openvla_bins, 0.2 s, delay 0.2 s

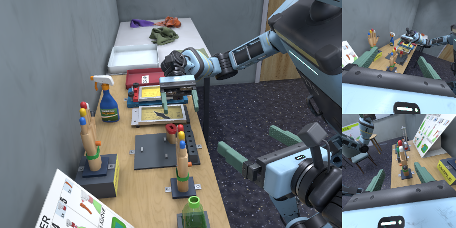R 30 -18 903, 10 74 -67, -100 8 -5, 80. L 145 48 550, -46 -36 81, 89 -22 41, 110. Base. Camera 636, -5 -86 -51

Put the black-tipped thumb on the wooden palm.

128 127 129 128 128 128 186 128 128 128 128 128 128 255 128 128 128
